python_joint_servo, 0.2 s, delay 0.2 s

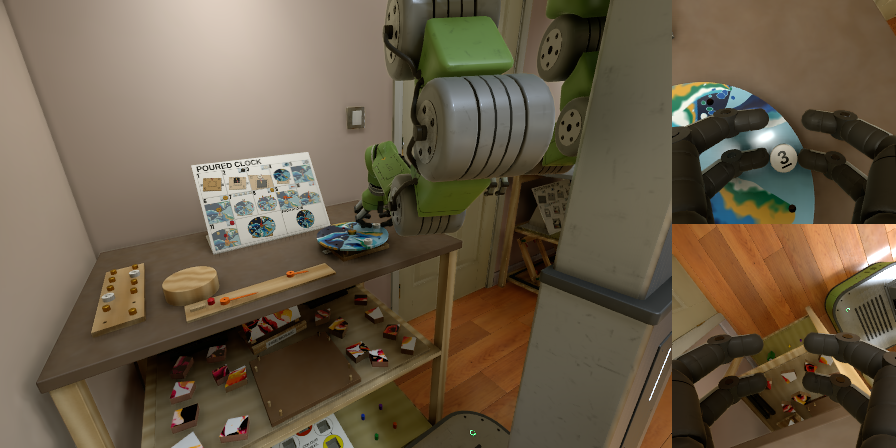R joints 37 -35 90 56 123 144 -63, 369 -416 925, 0 0 -100, -86 51 0, 30, tips 18 -23 131, 18 23 131, -18 23 131, -18 -23 131. L joints -27 -46 82 66 25 -83 111, 475 -11 887, 46 -26 -85, -49 -87 0, 24, tips 19 21 131, 18 -20 131, -18 -20 131, -18 20 131. Torso joints 719. Base. Camera -230 537 1211, 81 -47 -34, -51 -86 -5
right.servo_j([0.650, -0.612, 1.578, 0.970, 2.154, 2.509, -1.108])
right.gripper.move(0.030)
right.move_thumb(0.018, -0.023, 0.131)
right.move_index(0.018, 0.023, 0.131)
right.move_middle(-0.018, 0.023, 0.131)
right.move_ring(-0.018, -0.023, 0.131)
left.servo_j([-0.472, -0.808, 1.436, 1.148, 0.437, -1.440, 1.943])
left.gripper.move(0.024)
left.move_thumb(0.019, 0.021, 0.131)
left.move_index(0.018, -0.020, 0.131)
left.move_middle(-0.018, -0.020, 0.131)
left.move_ring(-0.018, 0.020, 0.131)
torso.move(0.719)
base.move(0.000, 0.000, 0.000)

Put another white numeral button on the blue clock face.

right.move_index(0.018, 0.023, 0.130)
right.move_middle(-0.018, 0.023, 0.130)
right.move_ring(-0.018, -0.022, 0.131)
left.servo_j([-0.472, -0.808, 1.436, 1.148, 0.437, -1.439, 1.942])
left.gripper.move(0.032)
left.move_thumb(0.019, 0.024, 0.131)
left.move_index(0.018, -0.024, 0.131)
left.move_middle(-0.018, -0.024, 0.130)
left.move_ring(-0.018, 0.024, 0.130)
